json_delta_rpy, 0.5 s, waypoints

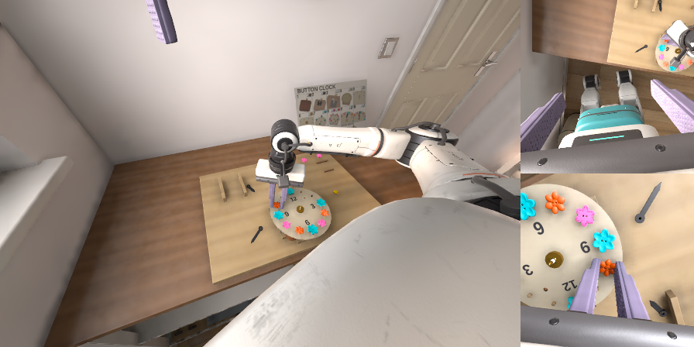R 378 -301 69, 0 -1 -100, 75 66 0, 22. L 339 -29 531, 0 0 -100, 0 -100 0, 128. Base. Camera 135 -49 543, 57 -43 -70, -60 -80 0

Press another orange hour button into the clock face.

{"right": {"position": {"x": -0.1, "y": -0.1, "z": 3.0}, "grip": 0.11}, "left": {"position": {"x": 1.0, "y": -0.4, "z": -0.1}, "rotation": {"roll": 0.0, "pitch": 0.1, "yaw": 0.0}}, "base": {"forward": -0.2, "left": 0.0, "turn_left": 0.0}}
